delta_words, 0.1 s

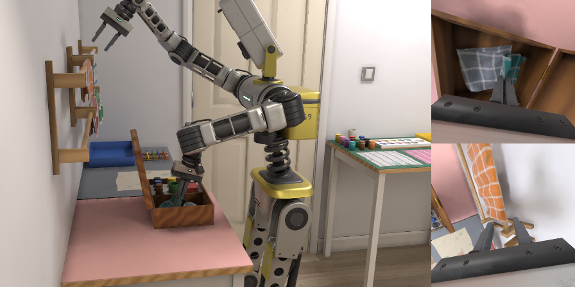R -411 89 1729, -58 79 -19, -77 -61 -16, 42. L -120 627 1635, -29 96 -5, -93 -29 -21, 3. Base. Camera 716, 0 25 97, 100 -2 0

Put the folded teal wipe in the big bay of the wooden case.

R right 0 L right 10 down 9 away 2 tipaway 0 close 3 B500500500
